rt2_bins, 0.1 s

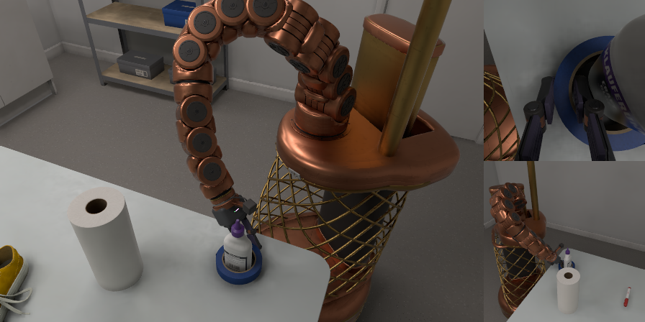R 379 254 773, -27 57 -78, 90 43 -1, 20. Camera 613 760 1534, -29 -70 -65, -93 37 1

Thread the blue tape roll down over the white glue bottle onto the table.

0 128 128 128 128 127 128 176
